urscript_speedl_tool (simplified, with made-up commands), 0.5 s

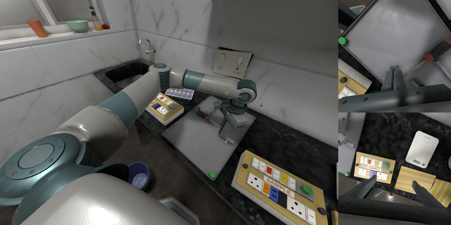R 530 299 31, 0 100 0, 84 0 -55, 128. L 277 499 347, 0 100 0, -17 0 98, 8. Base. Camera 1388, 0 71 71, 100 0 0

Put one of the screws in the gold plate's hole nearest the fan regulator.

right: speedl(in_tool([0.000, 0.000, 0.000, 0.00, 0.00, 0.00]), a=5)
right: rq_move(0)
left: speedl(in_tool([0.114, 0.096, -0.090, -0.01, 0.01, -0.43]), a=5)
left: rq_move(254)
set_base([0.000, 0.000, 0.000])
